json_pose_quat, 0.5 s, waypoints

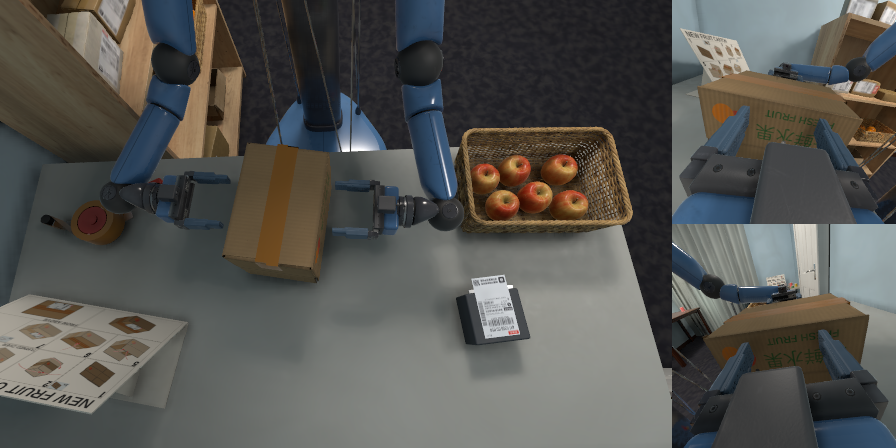R 540 -191 178, 8 100 0, 100 -8 0, 94. L 565 68 178, -9 -100 0, -100 9 0, 94. Base. Camera 820 75 879, -30 -2 -95, 3 100 -3
{"right": {"position": [0.540, -0.191, 0.178], "rotation": [0.478, -0.521, -0.480, -0.520], "gripper": 0.094}, "left": {"position": [0.565, 0.068, 0.178], "rotation": [0.522, 0.477, -0.520, 0.479], "gripper": 0.094}, "base": [0.000, 0.000, 0.000]}

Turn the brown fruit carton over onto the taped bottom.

{"right": {"position": [0.540, -0.191, 0.132], "rotation": [0.476, -0.523, -0.479, -0.520]}, "left": {"position": [0.565, 0.068, 0.132], "rotation": [0.522, 0.479, -0.520, 0.477]}}
